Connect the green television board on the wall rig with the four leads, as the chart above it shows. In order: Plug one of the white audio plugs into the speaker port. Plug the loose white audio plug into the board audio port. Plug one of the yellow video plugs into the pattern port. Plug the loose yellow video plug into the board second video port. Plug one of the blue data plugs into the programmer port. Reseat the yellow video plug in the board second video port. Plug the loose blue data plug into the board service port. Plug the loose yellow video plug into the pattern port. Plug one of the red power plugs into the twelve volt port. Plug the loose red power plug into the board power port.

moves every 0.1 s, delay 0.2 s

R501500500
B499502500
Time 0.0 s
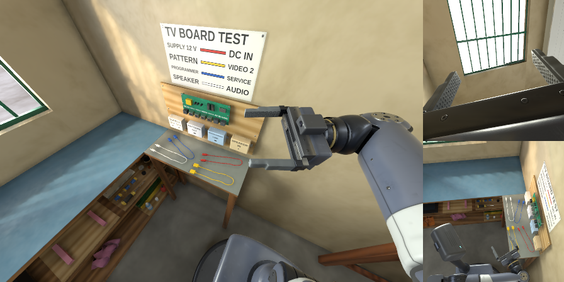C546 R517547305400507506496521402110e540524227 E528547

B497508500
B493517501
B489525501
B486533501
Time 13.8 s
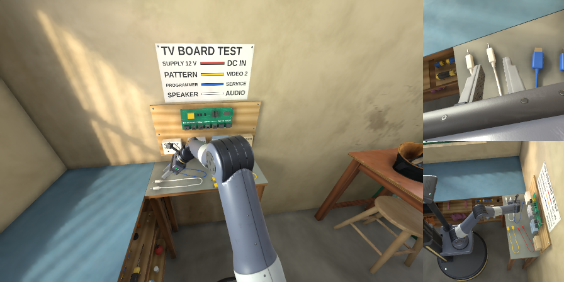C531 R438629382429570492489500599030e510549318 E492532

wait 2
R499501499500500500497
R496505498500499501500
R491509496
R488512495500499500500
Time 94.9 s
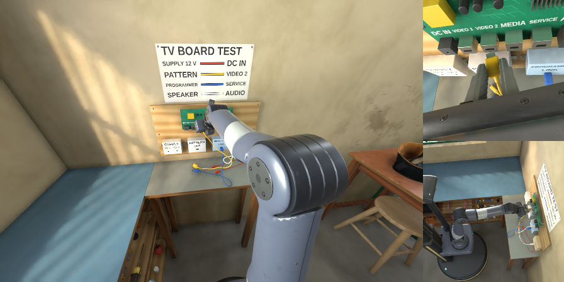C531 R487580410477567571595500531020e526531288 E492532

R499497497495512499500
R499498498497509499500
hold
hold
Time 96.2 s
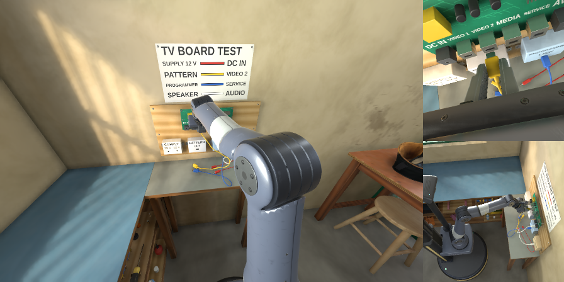C531 R486579411491574567599501513020e522532293 E492532

R500500508
R499500510
R499500512
R499500511
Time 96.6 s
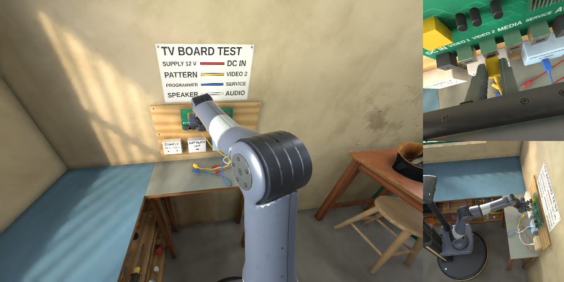C531 R486579414491575566599501513020e521534296 E492532

hold
R500500506
R500500502
R501500499
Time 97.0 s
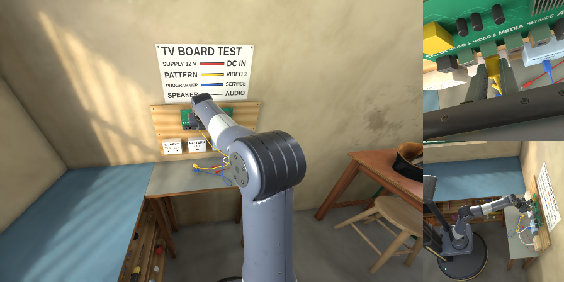C531 R485579415491575566599501513020e521534297 E492532

R501500498
hold
R501499498
hold
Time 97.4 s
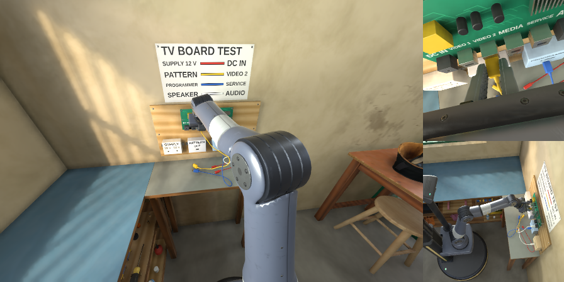C531 R486579414491574567599501513020e522533295 E492532

hold
R501499498500500500513
hold
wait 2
R501498498
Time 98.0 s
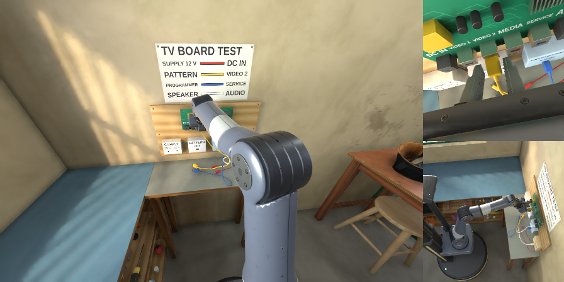C531 R486579413491574567599501513033e522533295 E492532

R501495496
R502491491
R503487484
R503488476500499500507
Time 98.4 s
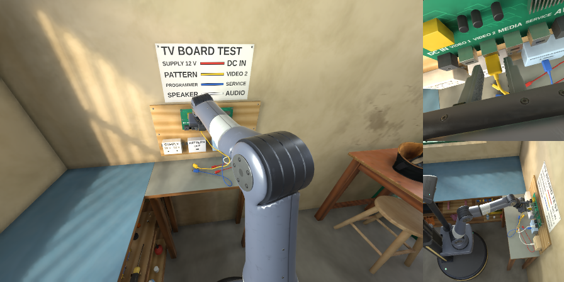C531 R486577412491574567599501513033e522533293 E492532

R501493468500497500500
R496502462500494500500
R491513460500491500500
R489523464500488500500
